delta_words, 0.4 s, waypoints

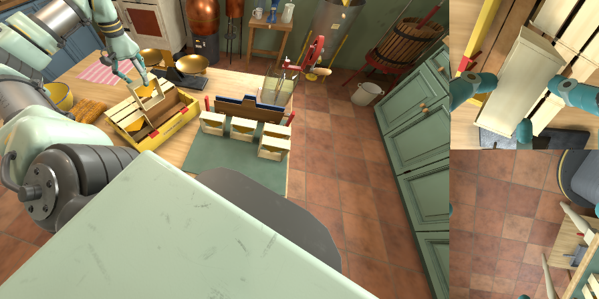R 531 264 -88, 0 100 0, -85 0 53, 142, tips 0 -82 147, 71 41 147, -71 41 147. L -329 357 528, 0 100 0, -93 0 -36, 55, tips 0 34 146, 33 -19 146, -31 -17 146. Base. Head 32 59. Camera 1402, 0 86 51, 100 0 0

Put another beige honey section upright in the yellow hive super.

R right 0 tipaway 0t500500500m500500500 L left 1 down 55 tipaway 1 cw 1 close 15t500499500i496503499m502500500 B500500500 E500500
